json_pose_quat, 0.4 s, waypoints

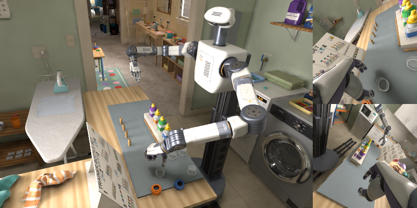R 450 -386 227, 0 1 -100, 0 100 1, 16, tips 15 25 124, 15 69 126, 6 43 74, -10 40 66, -22 39 59. L 566 349 116, -1 0 -100, -60 80 0, 64, tips 15 -7 125, 24 -86 125, 6 -86 126, -10 -40 66, -21 -39 60. Base. Camera 850 1027 866, -32 -80 -50, -94 35 4
{"right": {"position": [0.450, -0.386, 0.227], "rotation": [0.002, -0.001, 1.000, 0.003], "gripper": 0.016, "thumb": [0.015, 0.025, 0.124], "index": [0.015, 0.069, 0.126], "middle": [0.006, 0.043, 0.074], "ring": [-0.010, 0.040, 0.066], "little": [-0.022, 0.039, 0.059]}, "left": {"position": [0.566, 0.349, 0.116], "rotation": [0.003, 0.318, -0.948, 0.000], "gripper": 0.064, "thumb": [0.015, -0.007, 0.125], "index": [0.024, -0.086, 0.125], "middle": [0.006, -0.086, 0.126], "ring": [-0.010, -0.040, 0.066], "little": [-0.021, -0.039, 0.060]}, "base": [0.000, 0.000, 0.000]}

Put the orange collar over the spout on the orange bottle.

{"right": {"rotation": [0.002, -0.001, 1.000, 0.002], "index": [0.015, 0.068, 0.126], "little": [-0.021, 0.039, 0.058]}, "left": {"position": [0.594, 0.432, 0.080], "rotation": [0.002, 0.493, -0.870, 0.001], "index": [0.024, -0.087, 0.125]}}
